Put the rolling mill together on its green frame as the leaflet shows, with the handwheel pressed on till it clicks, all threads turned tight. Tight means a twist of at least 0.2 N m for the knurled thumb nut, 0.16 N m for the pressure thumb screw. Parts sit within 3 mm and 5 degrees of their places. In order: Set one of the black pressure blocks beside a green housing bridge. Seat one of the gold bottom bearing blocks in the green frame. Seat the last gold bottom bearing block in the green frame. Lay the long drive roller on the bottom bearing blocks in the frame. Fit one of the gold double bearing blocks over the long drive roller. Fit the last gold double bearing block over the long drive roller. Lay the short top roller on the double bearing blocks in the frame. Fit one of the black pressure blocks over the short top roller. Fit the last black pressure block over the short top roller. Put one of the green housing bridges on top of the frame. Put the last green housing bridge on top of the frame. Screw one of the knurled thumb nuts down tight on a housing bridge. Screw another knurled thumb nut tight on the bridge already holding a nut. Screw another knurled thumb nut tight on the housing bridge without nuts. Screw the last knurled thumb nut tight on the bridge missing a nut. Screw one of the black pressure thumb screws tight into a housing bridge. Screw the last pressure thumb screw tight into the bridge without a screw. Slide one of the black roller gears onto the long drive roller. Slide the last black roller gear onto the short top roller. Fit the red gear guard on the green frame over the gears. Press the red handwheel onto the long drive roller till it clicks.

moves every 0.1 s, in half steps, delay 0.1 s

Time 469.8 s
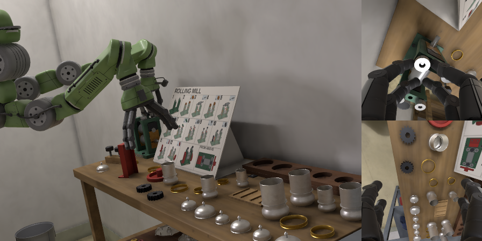C510 R469564581520598495584485552126t518426647i518574647m482574647r482426647e389537601 L460566717491599505449500414023t519520646i518481647m482491647r482508647e389512703

Lt500493498i500511496m500509496r500490495
Lt500479492i500531486m500528483r500472482
Lt500469483i500544471m500541467r500458466
Lt500467480i500546466m500543462r500456461
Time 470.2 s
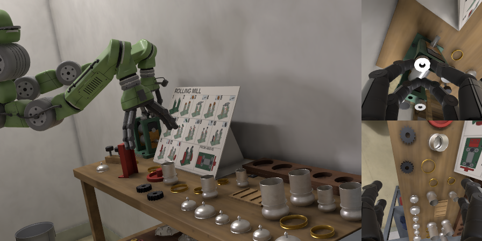C510 R469564581520598495584485552126t518426647i518574647m482574647r482426647e389537601 L460566717491599505449500414018t519517646i518484646m482494646r482504646e389512703

L497496501501506498500t500467480i500546467m500543463
L498496503501524498500m500543464r500457462
L501496506500548500500
L504496508500576500500
